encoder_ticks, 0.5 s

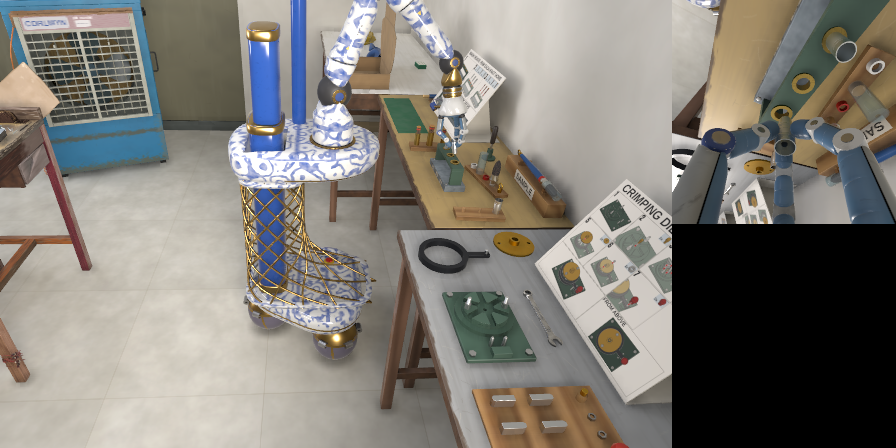R joints -16 13 -23 124 -14 34 5, 456 -93 946, 15 -24 -96, 99 2 15, 14, tips 0 -14 146, 14 8 145, -14 8 146. Torso joints 514. Base. Camera -8 -1471 1572, 5 82 -57, 100 -4 4
1868,2200,1786,3457,1887,2436,2103,14,0,-14,146,14,8,145,-14,8,146,514,0,0,2048

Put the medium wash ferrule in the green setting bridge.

1800,2199,1796,3471,1838,2436,2189,0,0,-2,140,0,0,138,1,0,138,514,0,0,2048
